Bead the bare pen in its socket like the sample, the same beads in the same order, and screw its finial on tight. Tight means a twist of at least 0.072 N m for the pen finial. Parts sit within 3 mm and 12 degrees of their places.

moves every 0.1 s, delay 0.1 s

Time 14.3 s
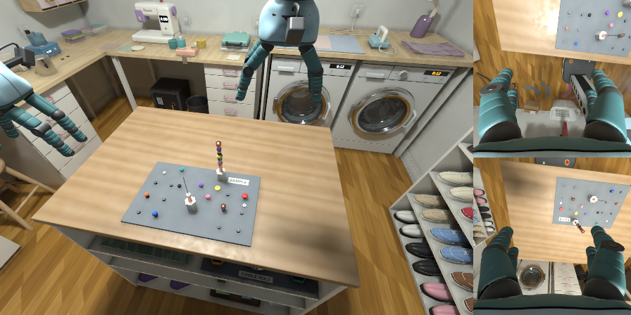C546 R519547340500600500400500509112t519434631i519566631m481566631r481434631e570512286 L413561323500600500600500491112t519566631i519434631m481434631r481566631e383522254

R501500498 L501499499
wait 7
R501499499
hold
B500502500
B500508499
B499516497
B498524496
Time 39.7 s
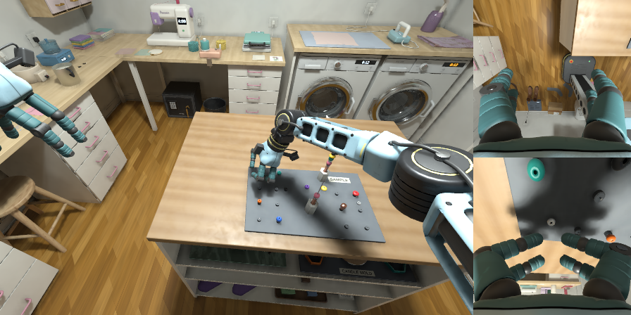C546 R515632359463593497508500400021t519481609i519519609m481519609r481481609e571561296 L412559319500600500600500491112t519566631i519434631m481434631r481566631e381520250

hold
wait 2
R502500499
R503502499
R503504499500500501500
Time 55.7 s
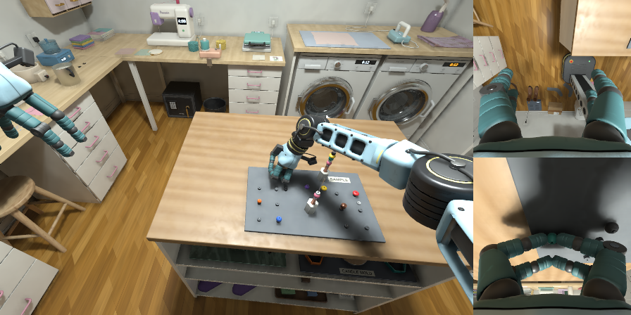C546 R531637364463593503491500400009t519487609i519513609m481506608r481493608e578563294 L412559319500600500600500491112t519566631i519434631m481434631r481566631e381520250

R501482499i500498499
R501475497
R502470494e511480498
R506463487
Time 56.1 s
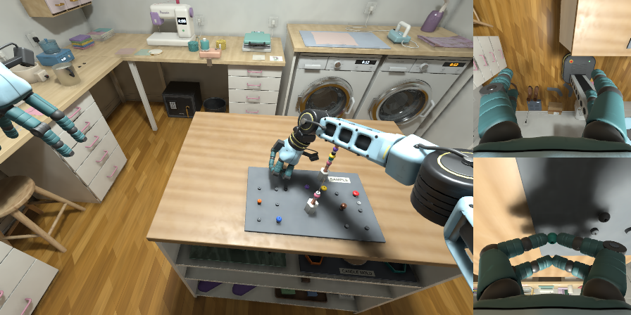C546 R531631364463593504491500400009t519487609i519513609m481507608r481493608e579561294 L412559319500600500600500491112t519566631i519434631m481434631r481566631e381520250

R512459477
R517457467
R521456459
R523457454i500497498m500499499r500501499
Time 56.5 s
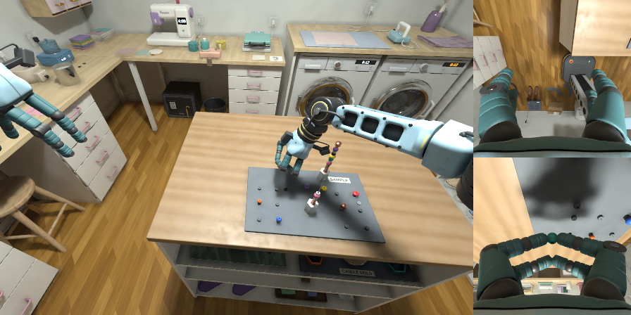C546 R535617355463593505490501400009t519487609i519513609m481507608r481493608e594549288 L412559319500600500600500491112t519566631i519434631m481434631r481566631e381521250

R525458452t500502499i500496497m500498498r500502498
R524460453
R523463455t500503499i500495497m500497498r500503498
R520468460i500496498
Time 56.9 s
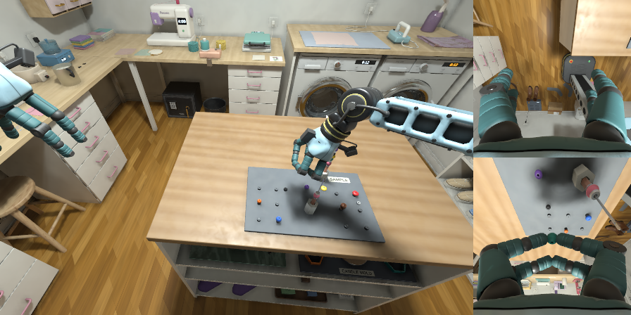C546 R543603341463593505490501400009t519488609i519512608m481506608r481493608e607543276 L412559319500600500600500491112t519566631i519434631m481434631r481566631e381521251

R517475465
R513483473
R510492481
R506499488
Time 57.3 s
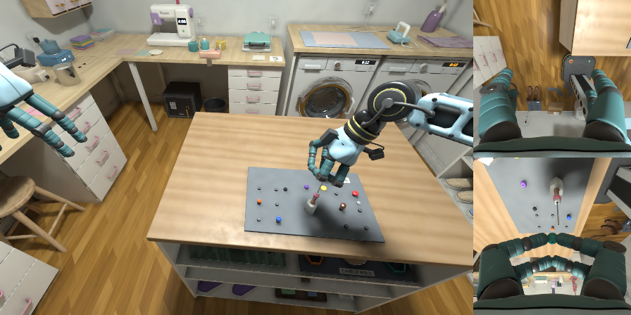C546 R548599331463593504491501400008t519488609i519512609m481506608r481494608e615544267 L412562318500600500600500492112t519566631i519434631m481434631r481566631e382523249

R503502494m500498499r500502499
Rt500501499i500498499m500499500r500501500
R501501499
hold
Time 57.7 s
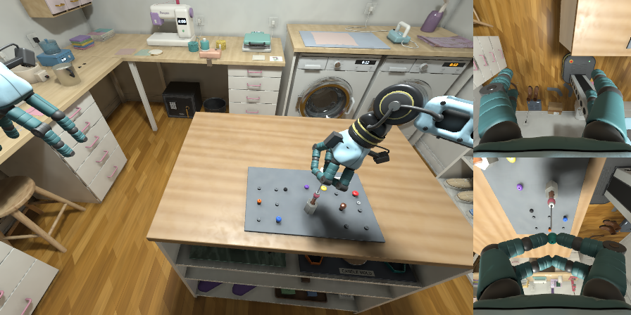C546 R548597330463593504491500400009t519487609i519513609m481507608r481493608e615541267 L411559319500600500600500491112t519566631i519434631m481434631r481566631e381520251

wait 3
R501501499
R502503499
R502505499
R502505499
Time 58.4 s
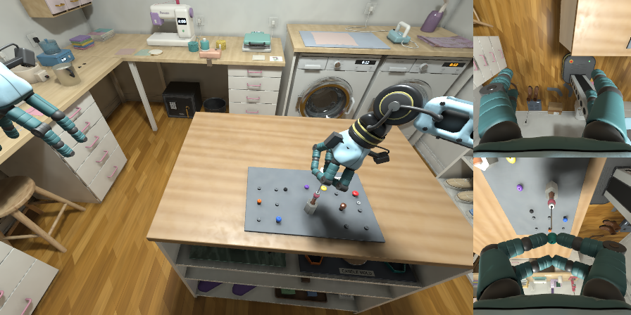C546 R548598330463593503491500400009t519487609i519513609m481507609r481493609e615542267 L412559319500600500600500491112t519566631i519434631m481434631r481566631e381520251

R501505499
R501505499
R500506499
R500506499
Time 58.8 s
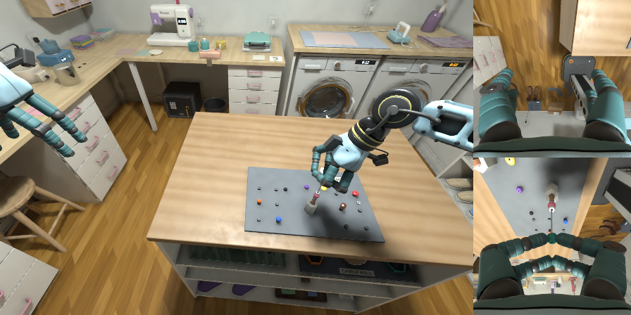C546 R549600330463593503491500400009t519487609i519513609m481507609r481493609e615543267 L412559319500600500600500491112t519566631i519434631m481434631r481566631e381520251

R500505499
hold
hold
hold
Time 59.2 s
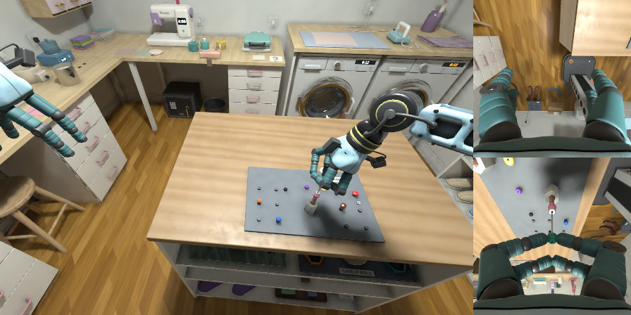C546 R549601330463593503491500400009t519487609i519513609m481507609r481493609e615543267 L412559319500600500600500491112t519566631i519434631m481434631r481566631e381520251

hold
R500504499
R500509499
R500515499
R500520499e498502503
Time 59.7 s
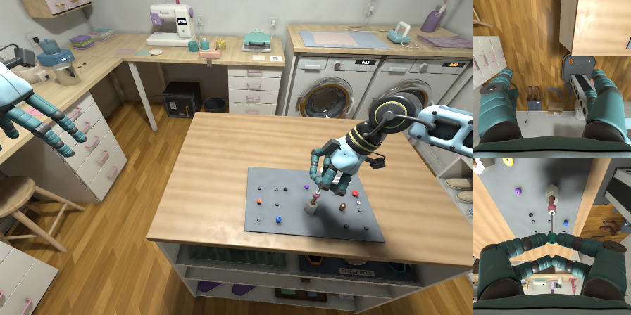C546 R549603330463593503491500400009t519487609i519513609m481507609r481493609e615544267 L412559319500600500600500491112t519566631i519434631m481434631r481566631e381520251

R500522498e499504502
R500522498
R500519498
R500515499
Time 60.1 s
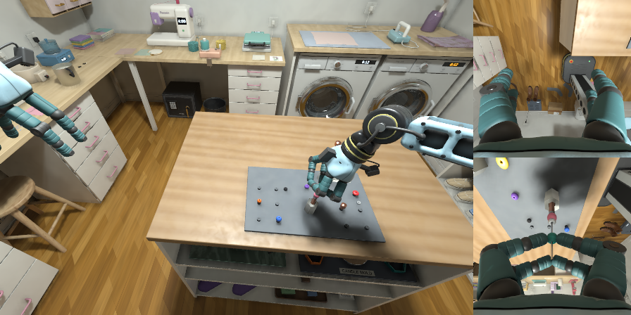C546 R548610330463593503491500400009t519487609i519513609m481507609r481493609e614545268 L412559319500600500600500491112t519566631i519434631m481434631r481566631e381520251

R500510499
R500506499
hold
hold
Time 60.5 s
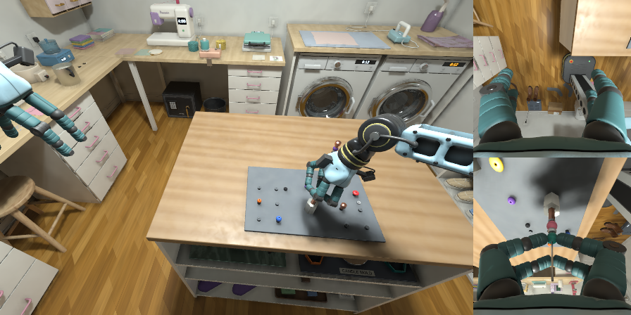C546 R548614330463593503491500400009t519487609i519513609m481507609r481493609e614546268 L412559319500600500600500491112t519566631i519434631m481434631r481566631e381520251

hold
Ri500498499m500499499r500501499
Rt500501500i500499500
Rt500499500i500501500m500501500r500499500
Rt500496500i500503500m500504500r500497500
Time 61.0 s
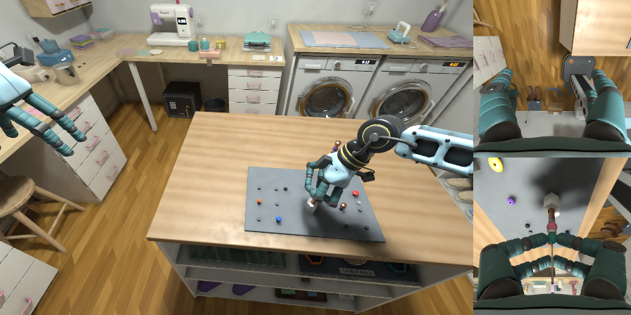C546 R548614330463593504491500400010t519487609i519513609m481507608r481493608e614546268 L412559319500600500600500491112t519566631i519434631m481434631r481566631e381520251

Rt500494500i500505500m500506500r500494500
Rt500492499i500508499m500511500r500489500
Rt500496500i500505500
Rt500499500i500502500m500507500r500493500
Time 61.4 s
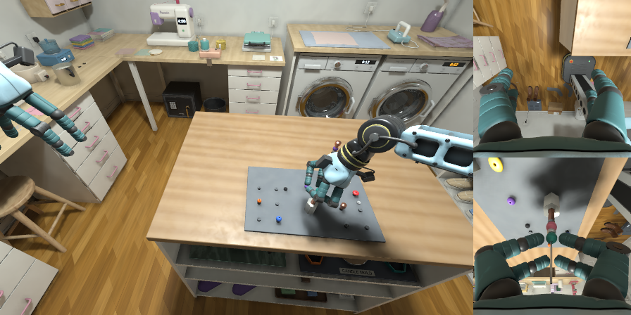C546 R548614330463593504491500400022t519480609i519519609m481514609r481486609e614546268 L412559319500600500600500491112t519566631i519434631m481434631r481566631e381520251

hold
hold
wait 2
R500498499
R500494499
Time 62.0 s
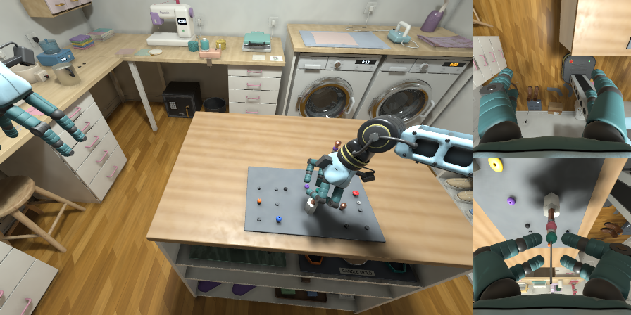C546 R548614330463593503491500400023t519480609i519519609m481519609r481481609e614546268 L412559319500600500600500491112t519566631i519434631m481434631r481566631e381520251

R500487499
R501476499
R501466499
R502456500500497499500
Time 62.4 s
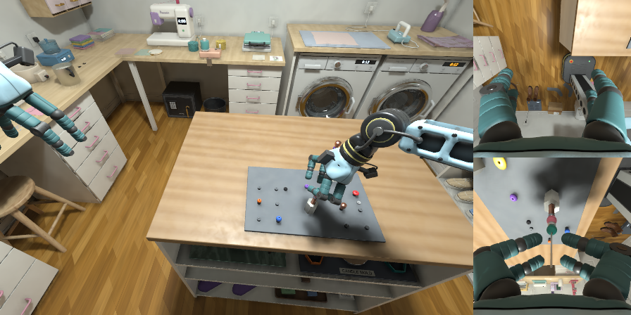C546 R548607330463593504491500400023t519480609i519519609m481519609r481481609e615544267 L412559319500600500600500491112t519566631i519434631m481434631r481566631e381520251

R505454503500492497500
R514472512501477491500
R524497520502460486500e477492528
R532520527504448482500
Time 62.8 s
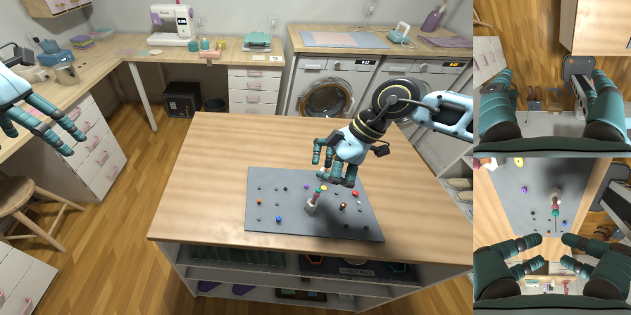C546 R553600333470595498513501401023t519480609i519519609m481519609r481481609e612543271 L412561318500600500600500492112t519566631i519434631m481434631r481566631e382523249

R535532530506444481500
R533537526508450483500
R527538521508459487500
R519538513507472491500
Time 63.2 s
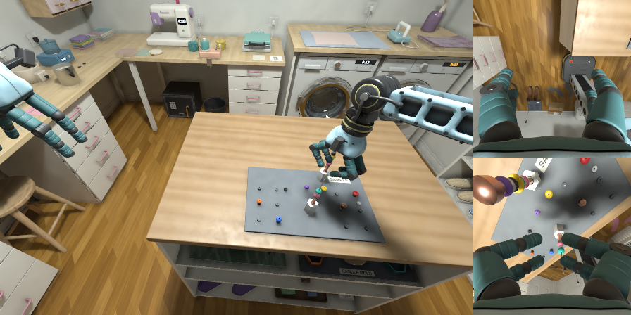C546 R563608342491599493564500423023t519480609i519519609m481519609r481481609e605543279 L412559319500600500600500491112t519566631i519434631m481434631r481566631e381521250

R511539507505484495500
R506539502
R503536500
R501533499
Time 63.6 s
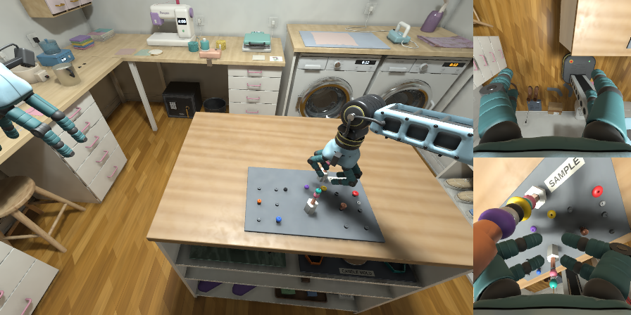C546 R566621344496600496574500433023t519480609i519519609m481519609r481481609e603548281 L412559319500600500600500491112t519566631i519434631m481434631r481566631e381521251

R501530499
R500526499
R500522499
R500517499
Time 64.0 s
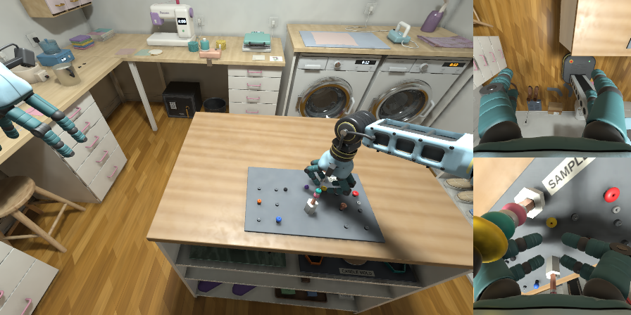C546 R566630344496600496574500433023t519480609i519519609m481519609r481481609e602552282 L412559319500600500600500491112t519566631i519434631m481434631r481566631e381521251

R501512499e497502504
R501508499
R500505499
R500502499
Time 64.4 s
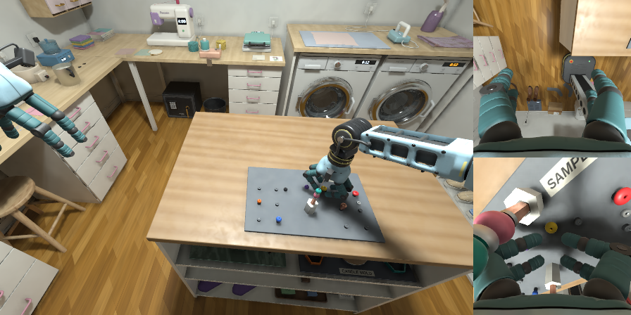C546 R566634344496600496574500433023t519480609i519519609m481519609r481481609e602552282 L412559319500600500600500491112t519566631i519434631m481434631r481566631e381521251

hold
hold
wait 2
R500504499500499500500
R501508499
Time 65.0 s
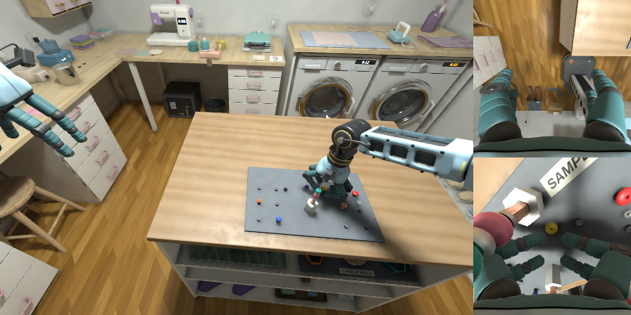C546 R566634344496600496574500433023t519480609i519519609m481519609r481481609e601553282 L412559319500600500600500491112t519566631i519434631m481434631r481566631e381520251

R501511499
R501512499
R500510499
R500508499
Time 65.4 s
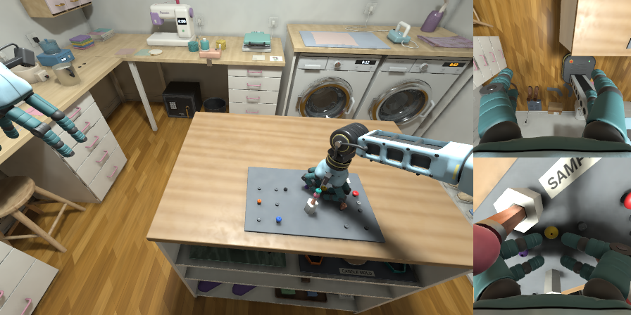C546 R566638344496600496575500434023t519480609i519519609m481519609r481481609e601554283 L412559319500600500600500491112t519566631i519434631m481434631r481566631e381520251

hold
R501503499
hold
hold
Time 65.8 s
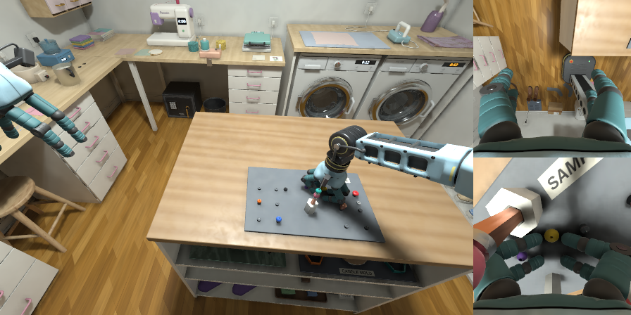C546 R566639344497600496575500434023t519481609i519519609m481519609r481481609e600555283 L411559319500600500600500491112t519566631i519434631m481434631r481566631e381520251

hold
R501499499
R501497499
R501498499i500501500
hold
R500500498
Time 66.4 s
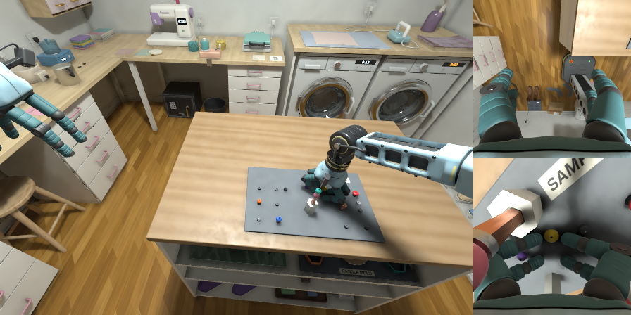C546 R566639344496600496575500434023t519481609i519520609m481519609r481481609e601555283 L412559319500600500600500491112t519566631i519434631m481434631r481566631e381520251

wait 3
Rt500505500i500495500m500495500r500505500
hold
Rt500505500i500495500
Rt500505500i500495500m500495500r500505500
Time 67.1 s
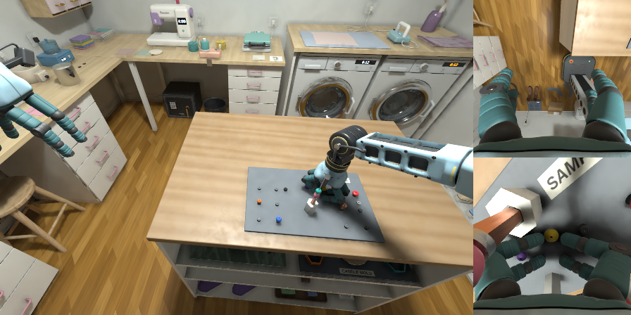C546 R566639344496600496575500434016t519485609i519516609m481516609r481485609e601555283 L412559319500600500600500491112t519566631i519434631m481434631r481566631e381520251

Rt500505500i500495500m500495500r500505500
Rt500500499i500501500
Rt500499499i500501499m500495500r500505500
Rm500495500r500505500
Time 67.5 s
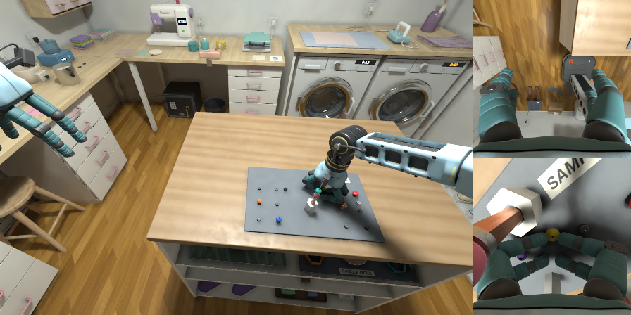C546 R566639344497600496575500434012t519487609i519515610m481511609r481489609e601555283 L412559319500600500600500491112t519566631i519434631m481434631r481566631e381520251

Rm500495500
Rm500497500
Rt500502499i500497499m500499499r500501499
hold
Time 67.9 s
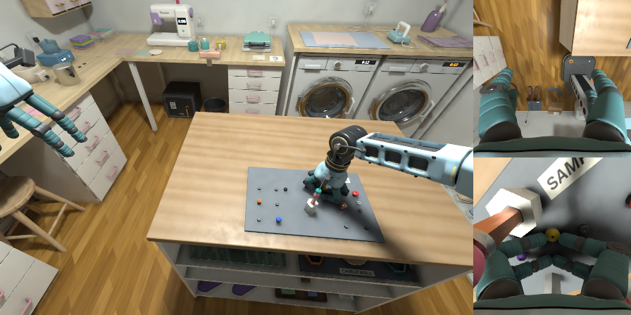C546 R566639344496600496575500434014t519486609i519516609m481507609r481493609e601555283 L412559319500600500600500491112t519566631i519434631m481434631r481566631e381520251

hold
R500499498500502500500m500499499r500501499
R499499497500505500500i500498499
R498500496500508500500
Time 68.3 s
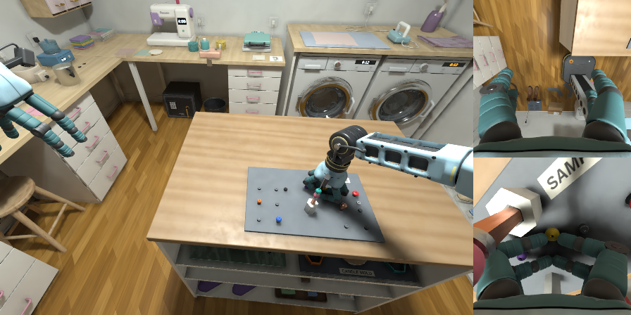C546 R566639344496600496574500433011t519487608i519514608m481507608r481493608e601555283 L412559319500600500600500491112t519566631i519434631m481434631r481566631e381520251

R497500496500510500500t500501500
R496500495500510500500
R494500495500511500500r500502499
R493500496500510500500t500501500
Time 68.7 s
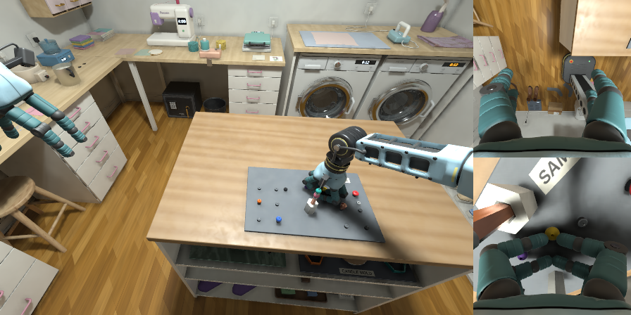C546 R565639343496600496567500425009t519488608i519513608m481507608r481493608e601555283 L412559319500600500600500491112t519566631i519434631m481434631r481566631e381520251

R492500497500510500500m500498499
R492499497500509500500
R493500497500509500500
R494500497500509500500
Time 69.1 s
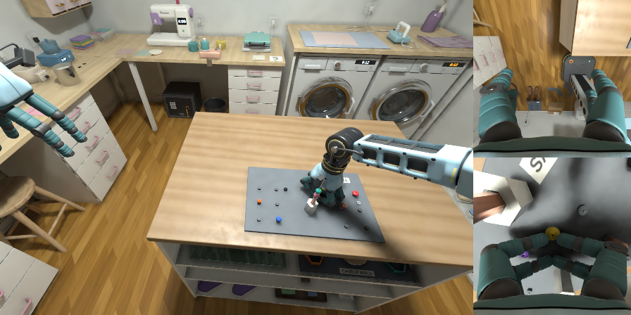C546 R562639342496600497558500418009t519488608i519513608m481507608r481493608e601554283 L412559319500600500600500491112t519566631i519434631m481434631r481566631e381520251

R496500497500509500500
R498500496500510500500
R501500495500511500500
R503500494500512501500
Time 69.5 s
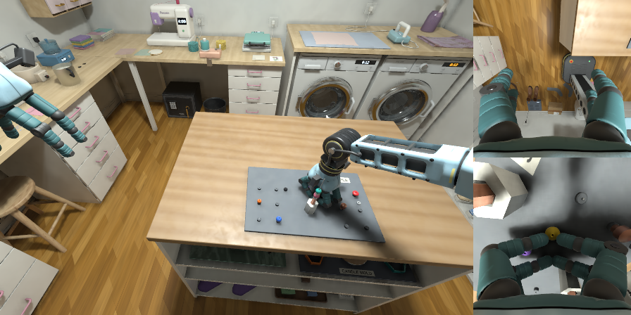C546 R561639342496600497550500413009t519488608i519513608m481507608r481493608e601554283 L412559319500600500600500491112t519566631i519434631m481434631r481566631e381520251

R505500493500513501500
R506500494500512500500
R506500494500510500500
R505500496500507500500
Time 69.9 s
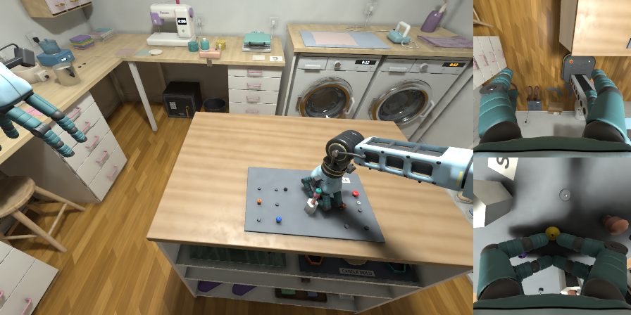C546 R562639340495600498536500407009t519488608i519513608m481507608r481493608e603554281 L412559319500600500600500491112t519566631i519434631m481434631r481566631e381520251

R504500497
R502500498500502500500t500501499i500498500
hold
Rr500502499
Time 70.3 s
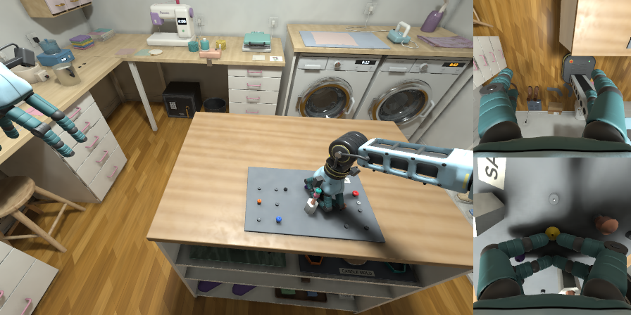C546 R563639339495600498531500405008t519488608i519513608m481507608r481493608e604554280 L412559319500600500600500491112t519566631i519434631m481434631r481566631e381520251

hold
hold
Ri500499500m500499499r500501499
Rt500500501i500500499m500500499r500499500
Rt500498500i500502500m500502500r500498500
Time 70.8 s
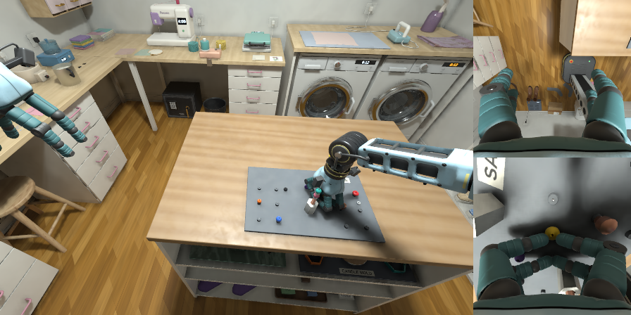C546 R563639339495600498531500405008t519488608i519513608m481507608r481493608e604554280 L412559319500600500600500491112t519566631i519434631m481434631r481566631e381520251

Rt500495500i500505500m500504500r500496500
Rt500490500i500510500m500513500r500487500
Rt500490501i500510501
Rt500495501i500504501m500510501
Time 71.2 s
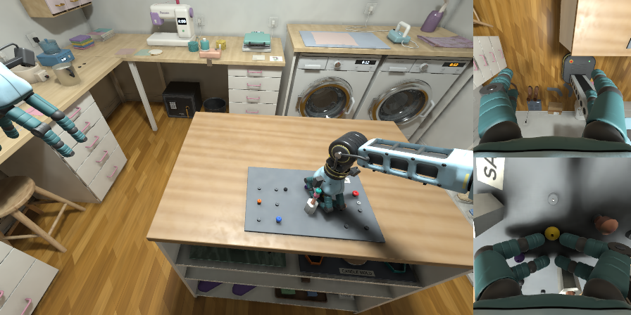C546 R563639339495600498531500405025t519480608i519520608m481516609r481484609e604554280 L412559319500600500600500491112t519566631i519434631m481434631r481566631e381520251

hold
Rt500501500
Rm500501500
R501499499
hold
R501496499
R500491499
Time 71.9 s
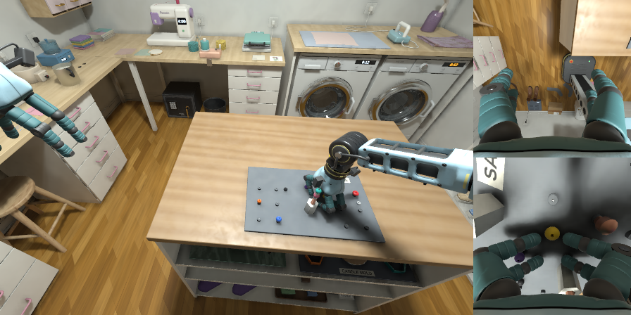C546 R564639339495600498531500405026t519479609i519521609m481521609r481480609e604554280 L412559319500600500600500491112t519566631i519434631m481434631r481566631e381520251

R500482499
R500471499
R500460499
R500450499e504478495
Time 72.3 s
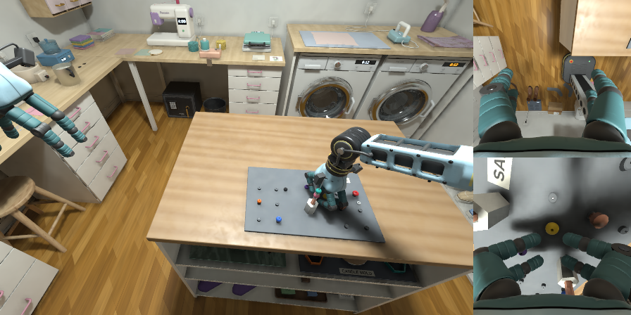C546 R563633339495600499531500405026t519479609i519521609m481521609r481480609e605550279 L412559319500600500600500491112t519566631i519434631m481434631r481566631e381520251

R500443499
R500437499
R500436499500506501500
R501436501499516503500
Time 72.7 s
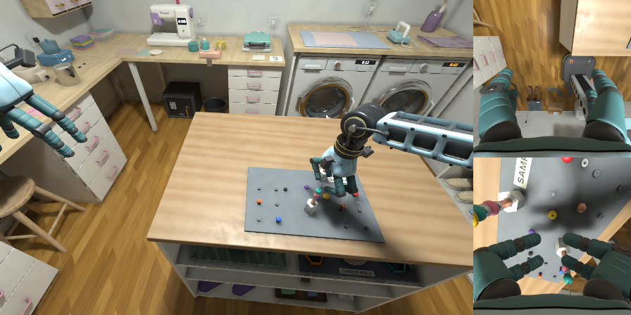C546 R563614339495600499531500405026t519479609i519521609m481521609r481480609e607543276 L412559319500600500600500491112t519566631i519434631m481434631r481566631e381521251

R502447503499531505500
R503464506499545508500
R504483507500555509500e506494491
R505497508502560510500e509497488
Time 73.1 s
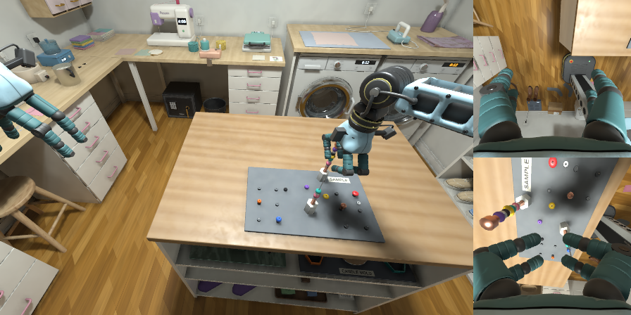C546 R564598341489599501495501400026t519479609i519521609m481521609r481480609e609539273 L412559319500600500600500491112t519566631i519434631m481434631r481566631e381521251

R506507508504562510500
R507512507506562509500
R508518506507562508500
R509522505508562507500
